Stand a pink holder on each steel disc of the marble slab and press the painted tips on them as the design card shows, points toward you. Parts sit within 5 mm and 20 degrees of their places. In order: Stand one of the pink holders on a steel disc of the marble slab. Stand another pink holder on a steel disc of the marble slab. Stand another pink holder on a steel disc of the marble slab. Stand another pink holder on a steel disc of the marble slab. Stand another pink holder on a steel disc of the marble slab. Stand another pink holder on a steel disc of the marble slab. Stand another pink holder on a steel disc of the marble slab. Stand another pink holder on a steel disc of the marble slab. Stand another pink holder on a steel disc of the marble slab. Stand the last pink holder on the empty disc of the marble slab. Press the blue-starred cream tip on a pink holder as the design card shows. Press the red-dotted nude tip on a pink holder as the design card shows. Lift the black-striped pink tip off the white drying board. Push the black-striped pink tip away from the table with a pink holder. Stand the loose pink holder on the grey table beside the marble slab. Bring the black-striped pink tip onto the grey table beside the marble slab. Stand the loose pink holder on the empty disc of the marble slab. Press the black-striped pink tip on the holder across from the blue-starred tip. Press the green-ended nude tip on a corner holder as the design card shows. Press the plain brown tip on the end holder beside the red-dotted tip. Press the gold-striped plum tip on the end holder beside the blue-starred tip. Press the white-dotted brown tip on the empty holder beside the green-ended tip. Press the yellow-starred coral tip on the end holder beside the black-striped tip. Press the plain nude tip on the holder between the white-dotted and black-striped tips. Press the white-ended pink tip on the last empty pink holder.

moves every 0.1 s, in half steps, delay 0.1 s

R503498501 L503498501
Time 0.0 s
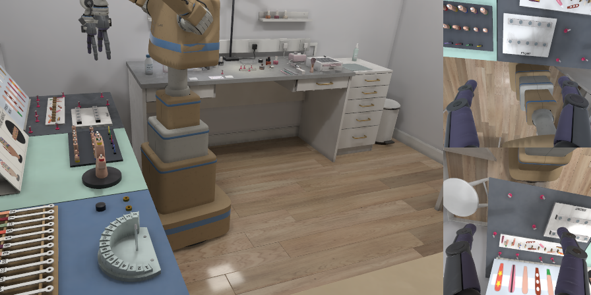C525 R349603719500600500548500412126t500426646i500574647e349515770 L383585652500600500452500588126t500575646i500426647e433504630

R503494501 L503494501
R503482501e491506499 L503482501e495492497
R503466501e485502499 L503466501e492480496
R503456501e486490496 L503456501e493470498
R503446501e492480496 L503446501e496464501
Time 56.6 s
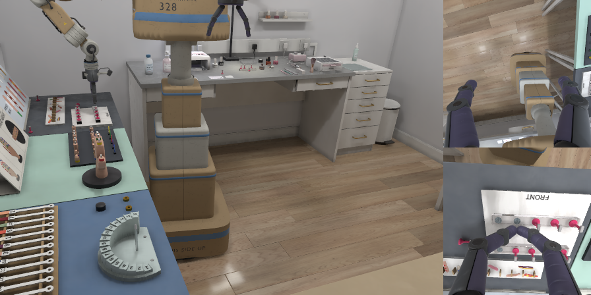C525 R364643665500600500536500407000t500492645i500506646e320534667 L509553617500600500402500481126t500575646i500426647e546479655

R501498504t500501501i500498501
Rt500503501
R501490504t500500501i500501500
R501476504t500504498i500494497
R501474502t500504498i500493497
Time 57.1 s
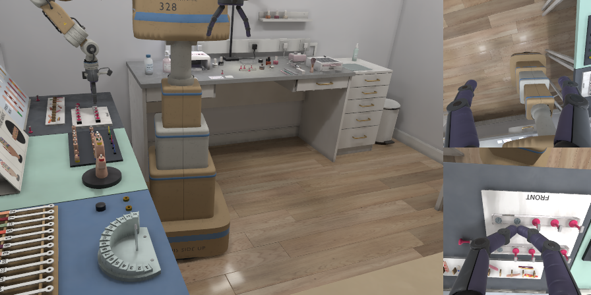C525 R364642665500600500537500407000t500492647i500507647e320534667 L509553616500600500402500481126t500575646i500426647e546479655

R501484502t500507497i500489496
Rt500504499i500494498
hold
Rt500503499i500495498
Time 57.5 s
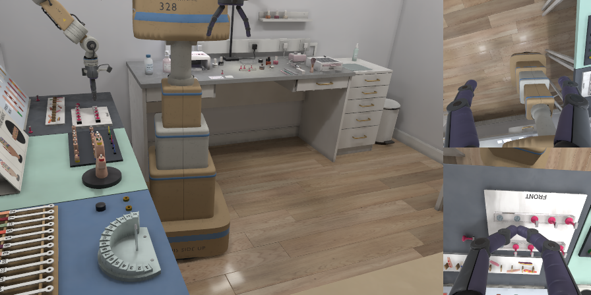C525 R364639665500600500537500407000t500493646i500506647e319531668 L509553616500600500402500481126t500575646i500426647e546479655

Rt500493502i500506502
Rt500473506i500524506
Rt500449504i500548505
Rt500447500i500562498
Rt500463496i500547495
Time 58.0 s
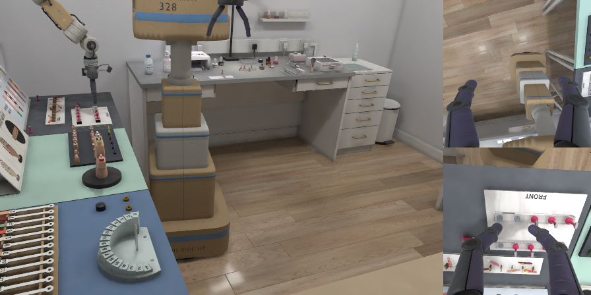C525 R364639665500600500537500407063t500456653i500536653e319531668 L509553616500600500402500481126t500575646i500426647e546479655

Rt500479494i500527493
Rt500490496i500510496
hold
hold
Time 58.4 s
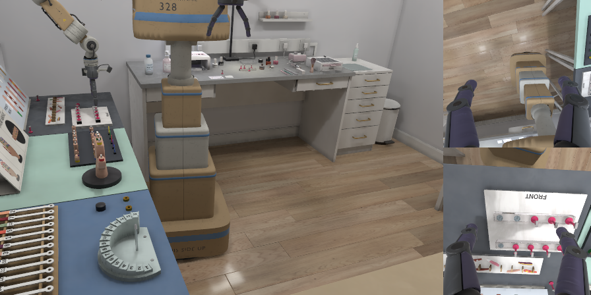C525 R364639665500600500537500407126t500427647i500573647e319531668 L509553616500600500402500481126t500575646i500426647e546479655

R499492504500502500500t500504500i500494500
R497488505500504500500t500513500i500488500
R494488508498510501500i500488500
R493492511499514503500t500510499i500489499
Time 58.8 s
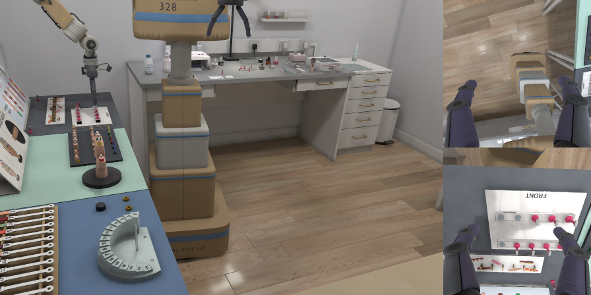C525 R363638666500600500534500406114t500434647i500565647e319530668 L509553616500600500402500481126t500575646i500426647e546479655

R490494514499518503500t500506500i500489500
R486498515499522503500t500505500i500488500
R484500516499526503500t500505500i500488500
R482502516499528504500t500506500i500488497
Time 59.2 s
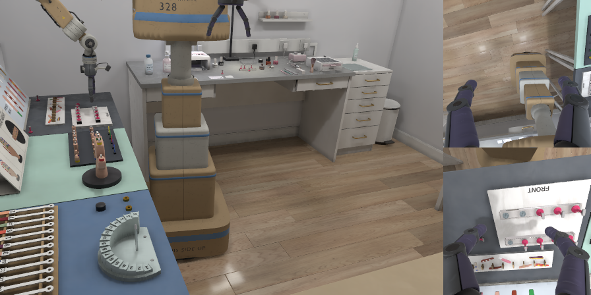C525 R360637668498600499520500402092t500443646i500551647e319528669 L509553616500600500402500481126t500575646i500426647e546479655

R481502519499530504500t500508500i500488492
R481504519499530503500t500508500i500487485
R483506518499530503500t500508498i500489487
R481506519501530504500t500508495i500490492
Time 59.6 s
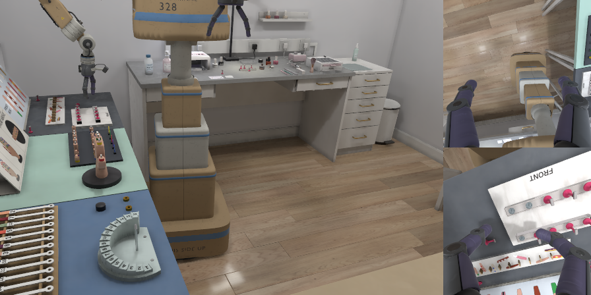C525 R356639672496600500498500400065t500452646i500534636e318527670 L509553616500600500402500481126t500575646i500426647e546479655

R481506519501530504500t500508492i500490497
R483508518499528504500t500510489i500489499
R483508518499528504500t500512488i500489499
R481508519501530502500t500510492i500495500
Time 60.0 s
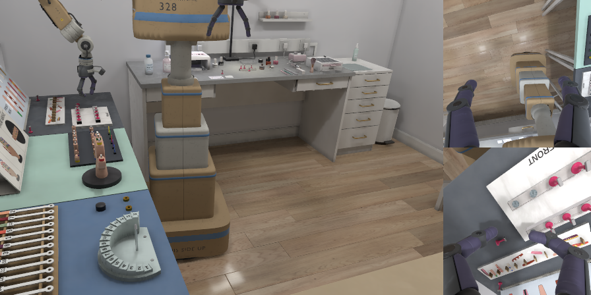C525 R352641675493600502476500403042t500464636i500523631e318527671 L509553616500600500402500481126t500575646i500426647e546479655

R481508519501530502500t500507496i500496500
R481510519501530504500t500505499
R482510516501528504500t500505500
R482510516501528504500t500508500
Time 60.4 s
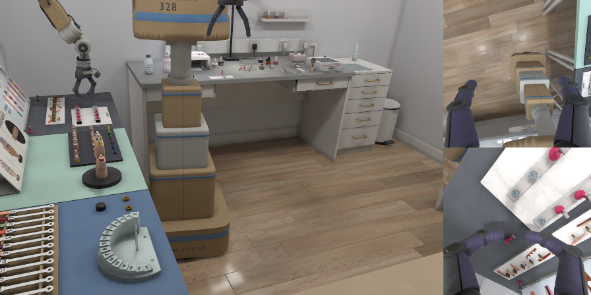C525 R348643679491600504455500411027t500474630i500518631e318527671 L509553617500600500402500481126t500575646i500426647e546479655

R483510518501530504500t500506500
R483510518501530504500t500505500
R483510518503530501500t500499500i500499500
R483510518503528501500t500501499i500495498
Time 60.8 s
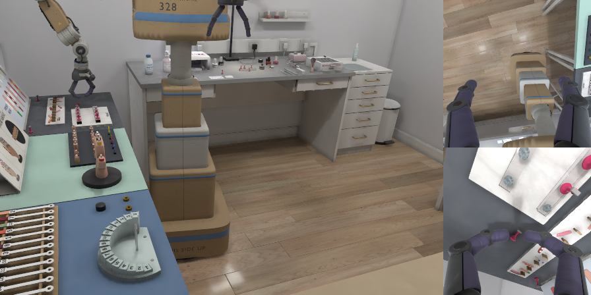C525 R344646682491599508437500423020t500481630i500517631e318528672 L509553616500600500402500481126t500575646i500426647e546479655

R481512519501528504500t500502500i500499500
R481512519501528504500t500503499i500497499
R482512516503528501500t500501500i500502501
R484512514503526501500i500502501
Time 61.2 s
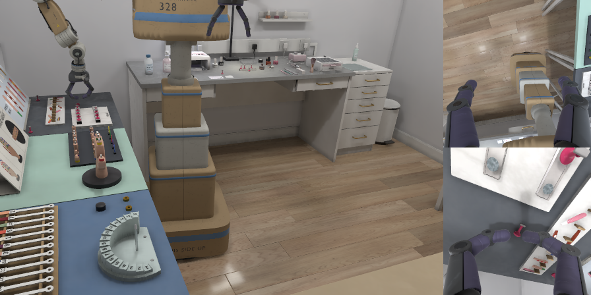C525 R340649686491599511422500438015t500482630i500514630e318529672 L509553616500600500402500481126t500575646i500426647e546479655

R487512513503522501500
R487510513503520501500
R489510512501518502500
R491508511501516502500
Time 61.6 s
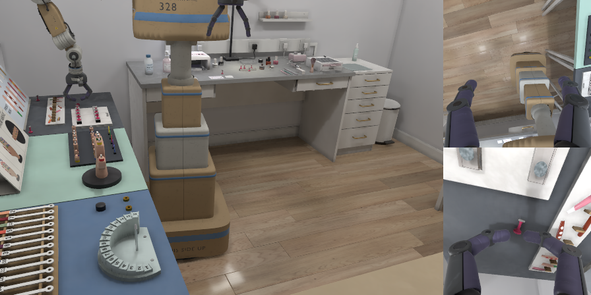C525 R336652688492599514413500451018t500482630i500516631e318531672 L509553616500600500402500481126t500575646i500426647e546479655

R492508509501512502500
R494508506501510502500
R497506505500506500500
R501504504
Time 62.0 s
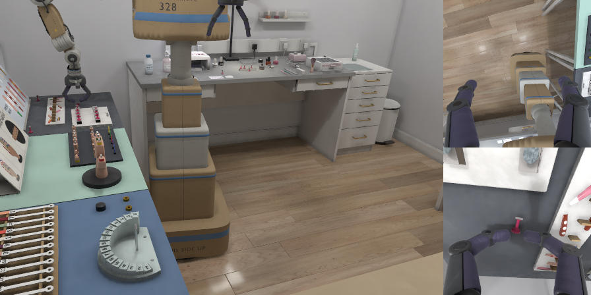C525 R335655690493598516409500459018t500482630i500516631e319533672 L509553616500600500402500481126t500575646i500426647e546479655

R501502502500502500500
hold
hold
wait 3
Re499502509
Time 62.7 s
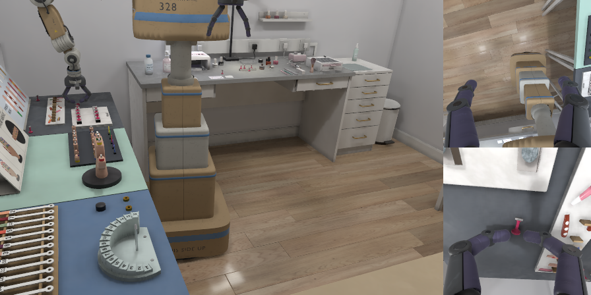C525 R335655690493598516408500461018t500482630i500516631e319533672 L509553616500600500402500481126t500575646i500426647e546479655

hold
Re497500516
hold
Re497498516
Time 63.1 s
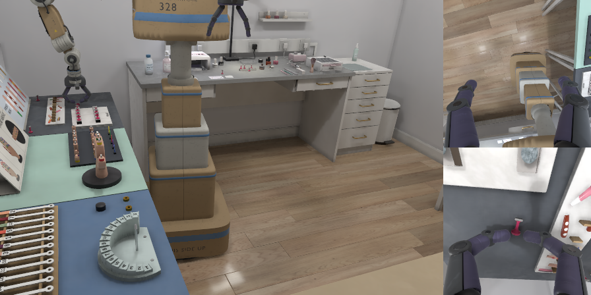C525 R335655690493599516408500461018t500482630i500516631e318533674 L509553616500600500402500481126t500575646i500426647e546479655

hold
Re498500518
Re497500522
Re498504526
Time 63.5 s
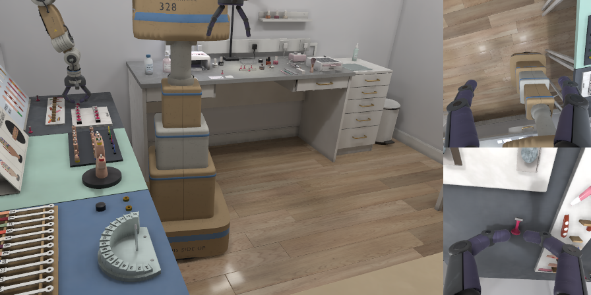C525 R335655690493599516408500461018t500482630i500516631e318533677 L509553616500600500402500481126t500575646i500426647e546479655

Re498502526
Re498502532
Re499504540
Re502510550
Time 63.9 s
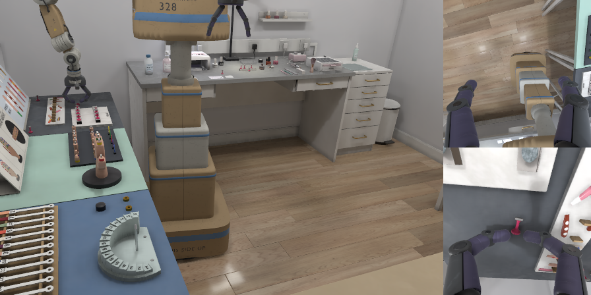C525 R335655690493598516408500461018t500482630i500516631e318534683 L509553616500600500402500481126t500575646i500426647e546479655

R503498501e505514559
Re510518568
Re516522573
Re523528575
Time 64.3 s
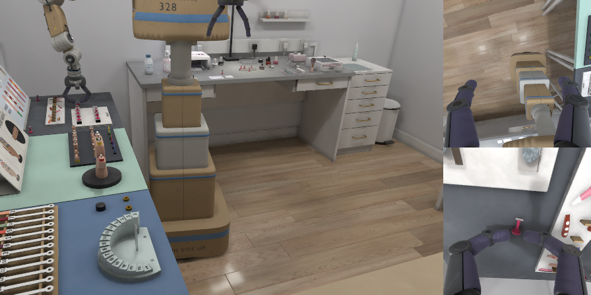C525 R335655690493598516408500460018t500482630i500516631e319536696 L509553617500600500402500481126t500575646i500426647e546479655

R501498502e529534575
Re538540574
Re544546568
Re547546558
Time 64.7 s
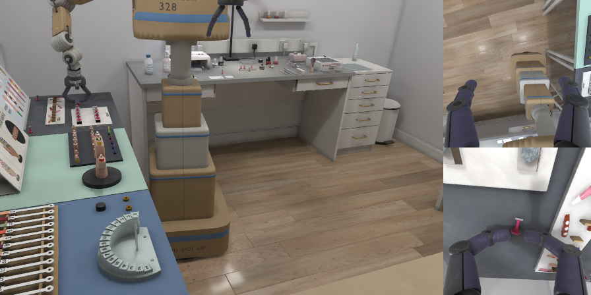C525 R335655690493599516408500461018t500482630i500516631e325543712 L509553617500600500402500481126t500575646i500426647e546479655

R501504502501506502500e537540534
R501510502501512502500e520528510
R501518502500514500500
R501520502500512500500
